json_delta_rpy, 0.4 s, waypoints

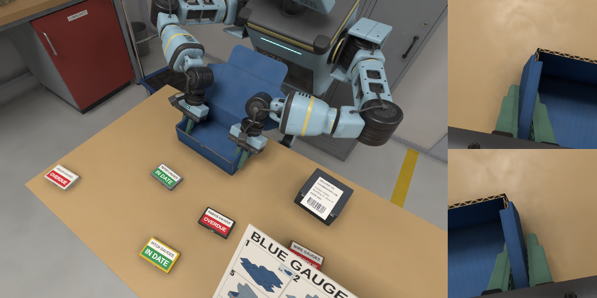R 580 -118 24, 37 -5 -93, 1 -100 6, 12. L 581 124 32, 42 2 -91, 0 -100 -3, 10. Base. Camera 993 371 712, -50 -37 -79, -62 78 3

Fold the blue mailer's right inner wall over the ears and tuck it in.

{"right": {"position": {"x": 3.4, "y": -2.6, "z": -13.0}, "rotation": {"roll": -2.0, "pitch": -3.0, "yaw": -1.2}, "grip": 0.09}, "left": {"position": {"x": 2.3, "y": 3.4, "z": -23.8}, "rotation": {"roll": 1.5, "pitch": -0.8, "yaw": 0.4}, "grip": 0.07}, "base": {"forward": -0.2, "left": -0.3, "turn_left": -0.1}}
